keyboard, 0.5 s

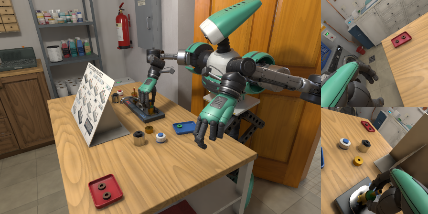R -69 446 970, 2 100 -1, -59 0 -81, 20, tips 15 29 125, 24 65 126, 6 64 125, -10 40 65, -21 39 58. L 128 347 501, 0 100 0, 75 0 67, 40, tips 14 -19 124, 24 -74 125, 7 -74 125, -10 -41 66, -21 -39 59. Base. Camera 519, -1 43 90, 100 3 0

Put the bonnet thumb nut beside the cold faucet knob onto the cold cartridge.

R> r21 w1 z13 thumb 0 -9 0 index 0 9 0 middle 0 9 0 little 0 0 1
